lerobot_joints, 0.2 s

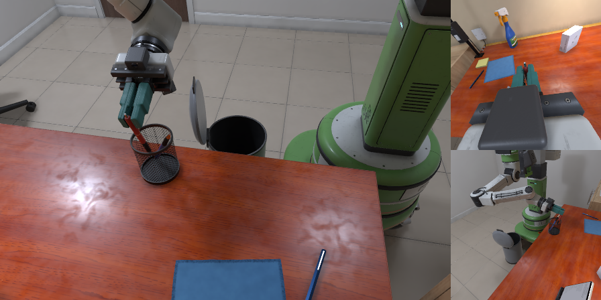R joints 4 81 -89 128 -148 35 -125, 493 502 931, -9 96 -26, 100 8 -2, 11. Torso joints 265. Camera 245 859 1278, 17 -66 -73, -98 -21 -4
{"j1.pos": 4.2, "j2.pos": 80.5, "j3.pos": -88.6, "j4.pos": 127.9, "j5.pos": -147.8, "j6.pos": 35.5, "j7.pos": -125.3, "grip.pos": 11, "t1.pos": 265.0}

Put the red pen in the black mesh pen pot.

{"j1.pos": 6.3, "j2.pos": 75.2, "j3.pos": -92.1, "j4.pos": 127.9, "j5.pos": -151.2, "j6.pos": 34.3, "j7.pos": -128.5, "grip.pos": 0, "t1.pos": 264.9}
